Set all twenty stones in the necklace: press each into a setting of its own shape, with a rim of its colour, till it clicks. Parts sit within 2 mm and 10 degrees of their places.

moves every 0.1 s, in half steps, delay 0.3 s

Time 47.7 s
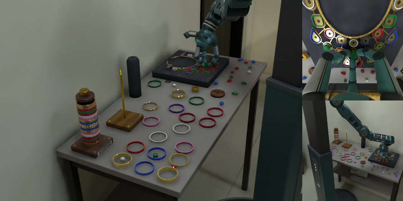C529 R553670637500600500586500551019t500484652i517510652m484509652e571590584

Rt500499500i501501500m499501500
Rt500498500i502501500m498501500
Rt500497500i502501500m498501500
R500496500t500496500i503502500m497502500
R500490500t500495500
R500492500t500496500i501500500m498501500
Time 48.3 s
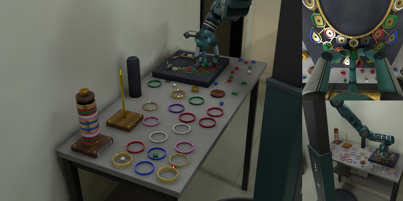C529 R553670637500600500585500552024t500482652i520511652m482510652e571590584

R500496500t500497500
hold
hold
R500490502t500502500i499499500m502499500
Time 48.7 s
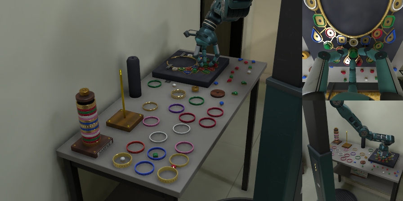C529 R554668637500600500585500552031t500477652i521512652m480512652e571591583

R503482504t500504500i497498500m504498500
R505486503
R505496503t500504500i497498500m504498500
Rt500504500i497498500m504498500
